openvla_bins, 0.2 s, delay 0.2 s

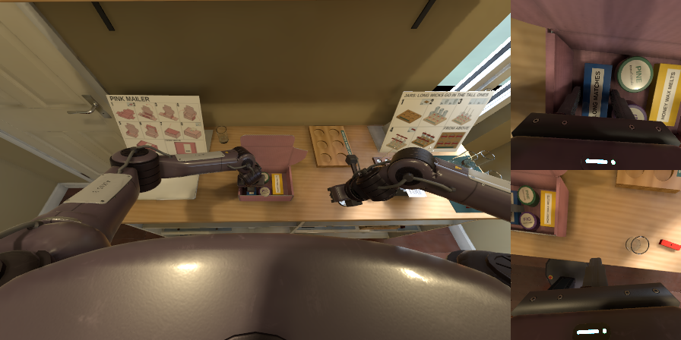R 283 91 611, -5 27 96, 98 -18 10, 0. L -19 73 812, 0 27 96, 100 0 1, 54. Base. Head 0 60. Camera 763, 0 -49 -87

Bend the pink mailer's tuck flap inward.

123 118 122 128 128 128 0 129 122 118 126 134 129 125 128 128 128 128 128
